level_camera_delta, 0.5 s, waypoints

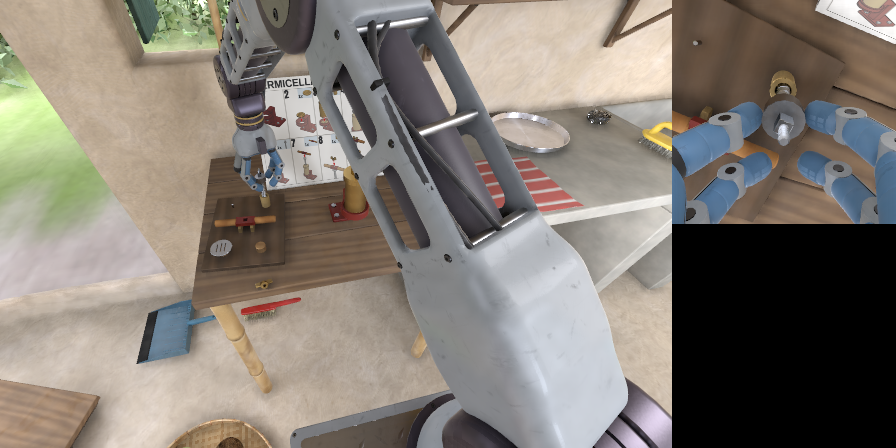R -184 458 597, 0 100 1, 83 0 56, 25, tips 19 -20 147, 18 21 147, -18 17 146, -18 -16 146. Camera 568, 0 72 70, 100 0 0

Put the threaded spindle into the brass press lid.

R500465500500500500481t500512496i500481494m500488495r500513495
